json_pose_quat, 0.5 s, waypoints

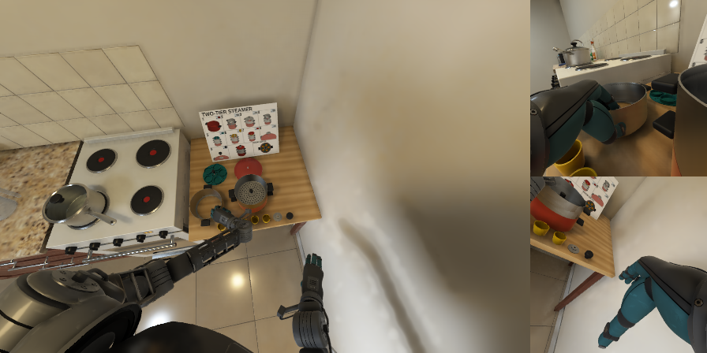R 267 -131 977, 16 -15 -98, 97 20 13, 96, tips 15 -12 123, 21 106 124, 4 106 125, -13 107 122. L 363 342 842, 39 42 -82, 26 -91 -34, 5, tips 17 -41 121, 21 -59 123, 4 -63 124, -12 -67 121. Base. Head 25 63. Camera 217 27 1740, 41 19 -89, 43 -90 0
{"right": {"position": [0.267, -0.131, 0.977], "rotation": [0.110, 0.631, 0.768, -0.006], "gripper": 0.096, "thumb": [0.015, -0.012, 0.123], "index": [0.021, 0.106, 0.124], "middle": [0.004, 0.106, 0.125], "ring": [-0.013, 0.107, 0.122]}, "left": {"position": [0.363, 0.342, 0.842], "rotation": [0.199, -0.949, -0.088, -0.226], "gripper": 0.005, "thumb": [0.017, -0.041, 0.121], "index": [0.021, -0.059, 0.123], "middle": [0.004, -0.063, 0.124], "ring": [-0.012, -0.067, 0.121]}, "base": [0.000, 0.000, 0.000], "head": [0.441, 1.100]}

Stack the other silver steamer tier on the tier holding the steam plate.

{"right": {"position": [0.267, -0.132, 0.977]}, "left": {"position": [0.362, 0.342, 0.841], "rotation": [0.199, -0.949, -0.089, -0.226], "gripper": 0.016, "thumb": [0.015, -0.034, 0.124], "index": [0.021, -0.060, 0.126], "middle": [0.004, -0.060, 0.126], "ring": [-0.012, -0.068, 0.121]}}
